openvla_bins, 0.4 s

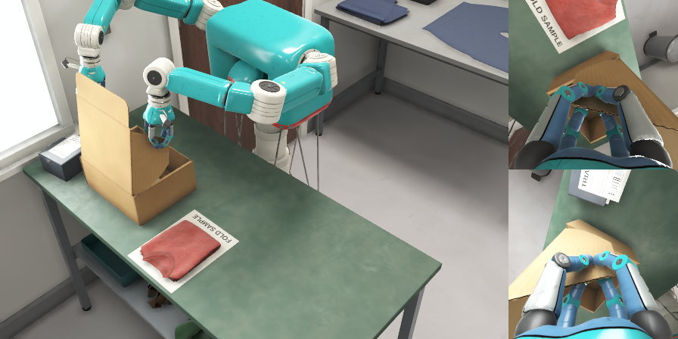R -509 -213 1803, -11 84 54, 88 -17 44, 2, tips 0 -9 121, 9 0 123, 0 6 122, -6 0 122. L -271 -73 1625, -10 85 52, -40 45 -80, 1, tips 0 7 122, 8 0 122, 0 -7 122, -7 0 123. Base. Camera 1257, -3 -76 -64

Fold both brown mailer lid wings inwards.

143 132 125 122 168 154 1 128 130 127 126 129 126 128 126 126 130 128 126 122 120 140 133 87 104 0 128 128 128 128 128 128 128 128 128 128 128 128 128 128 128
